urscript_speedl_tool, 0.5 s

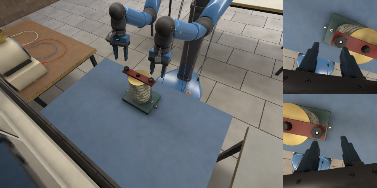R -151 491 618, -10 98 -19, -97 -5 24, 46. L 43 496 486, -11 99 -10, -90 -6 43, 46. Base. Camera 800, -6 81 59, 100 8 0

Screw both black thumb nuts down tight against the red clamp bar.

speedl(in_tool([-0.054, 0.061, -0.033, -0.06, 0.27, 0.00]), a=5) # right
rq_move(131) # right
speedl(in_tool([-0.052, -0.124, -0.045, -0.19, 0.39, 0.00]), a=5) # left
rq_move(131) # left
set_base([0.000, 0.000, 0.000])
